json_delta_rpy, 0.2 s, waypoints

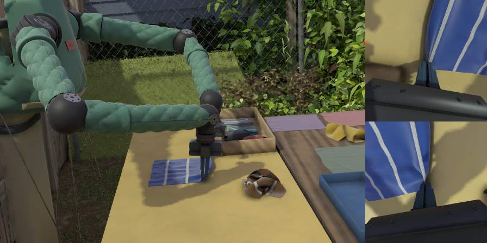R 677 -408 27, -9 0 -100, 100 -1 -9, 2. L 696 -188 27, -10 1 -100, -100 1 10, 3. Base. Camera 717 -2038 679, -6 96 -27, 100 4 -8

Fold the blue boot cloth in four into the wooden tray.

{"right": {"position": {"x": 4.0, "y": 0.1, "z": -4.5}, "rotation": {"roll": 0.3, "pitch": -5.2, "yaw": 0.0}, "grip": 0.00}, "left": {"position": {"x": 4.1, "y": 0.1, "z": -6.3}, "rotation": {"roll": -0.2, "pitch": -5.0, "yaw": 0.0}, "grip": 0.05}, "base": {"forward": 0.1, "left": -0.1, "turn_left": 0.0}}
